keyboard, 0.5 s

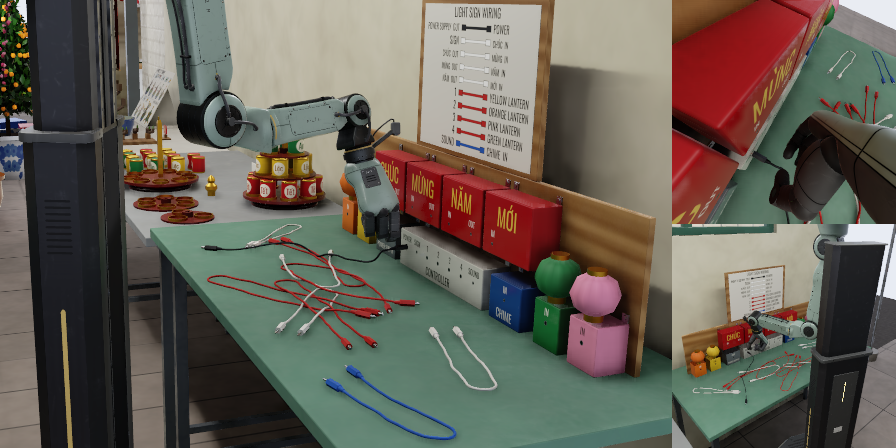R 106 466 1868, 6 89 45, 34 41 -85, 9, tips 22 36 129, 24 77 131, 8 52 89, -13 48 79. Base. Camera 546, 0 23 97, 100 -2 0

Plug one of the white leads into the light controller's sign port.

> a33 f10 w21 k5 q16 l3
